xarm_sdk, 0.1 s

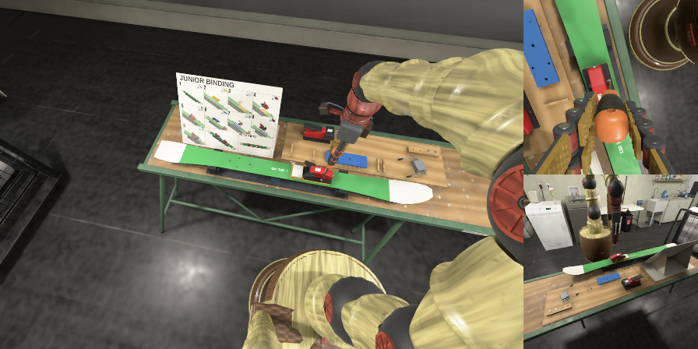R 456 22 256, -2 1 -100, -96 29 2, 31. Base. Camera 40 201 870, 46 6 -89, 14 -99 0
arm.set_servo_cartesian([456.2, 22.4, 256.4, 178.6, 0.1, -106.6])
arm.set_gripper_position(201)
base.move(0.0, 0.0, 0.0)

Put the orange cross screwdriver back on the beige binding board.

arm.set_servo_cartesian([453.4, 18.9, 279.2, 178.6, 0.0, -95.1])
arm.set_gripper_position(140)
base.move(-0.2, 0.2, 0.0)
